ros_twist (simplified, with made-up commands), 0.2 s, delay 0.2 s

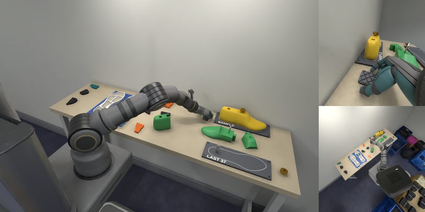R 625 -305 13, 61 -10 -79, -17 -99 0, 32, tips 13 8 105, 13 68 106, 5 37 63. Base. Camera -260 -422 662, 75 35 -57, 43 -90 1

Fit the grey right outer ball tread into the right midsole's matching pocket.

twist: {linear: {x: 0.000, y: 0.000, z: 0.000}, angular: {x: 0.00, y: 0.00, z: 0.00}}
gripper: {position: 0.023}
thumb: {thumb_x: 0.000, thumb_y: 0.017, thumb_z: 0.000}
index: {index_x: 0.000, index_y: -0.015, index_z: 0.000}
middle: {middle_x: 0.000, middle_y: 0.000, middle_z: 0.000}
cmd_vel: {linear: {x: 0.000, y: 0.000}, angular: {z: 0.00}}
